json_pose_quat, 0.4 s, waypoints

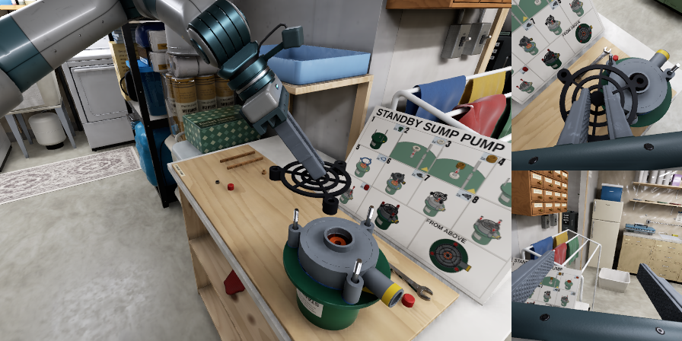R 520 -382 536, 98 19 -7, 18 -98 -3, 128. L 597 6 260, 47 -37 -80, -62 -78 0, 20. Base. Camera 298 -293 491, 44 74 -50, 86 -52 -1
{"right": {"position": [0.520, -0.382, 0.536], "rotation": [0.075, -0.730, -0.056, -0.677], "gripper": 0.128}, "left": {"position": [0.597, 0.006, 0.260], "rotation": [0.104, 0.895, -0.313, 0.299], "gripper": 0.020}, "base": [0.000, 0.000, 0.000]}

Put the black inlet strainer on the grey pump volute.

{"left": {"position": [0.575, -0.080, 0.262], "rotation": [0.120, 0.878, -0.357, 0.295], "gripper": 0.000}}
